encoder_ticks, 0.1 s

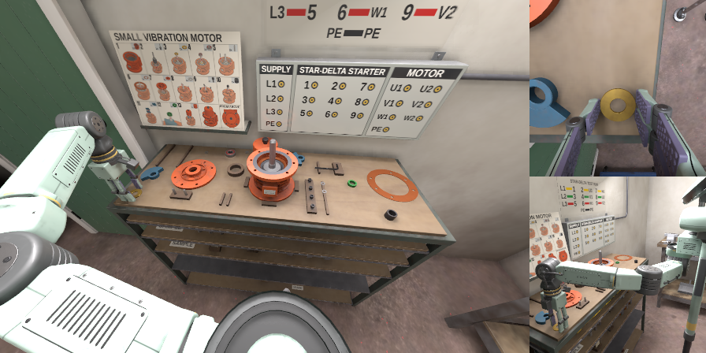R joints -89 99 87 64 84 97 112, 578 534 33, 0 0 -100, -100 -4 0, 46. Torso joints 618. Base. Head 9 43. Camera 237 13 493, 72 11 -68, 15 -99 0
1034,3171,3034,2778,2999,3146,3321,46,618,0,0,2048,2148,2540

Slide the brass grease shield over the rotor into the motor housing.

1036,3171,3035,2776,2999,3147,3322,39,618,0,0,2048,2147,2540
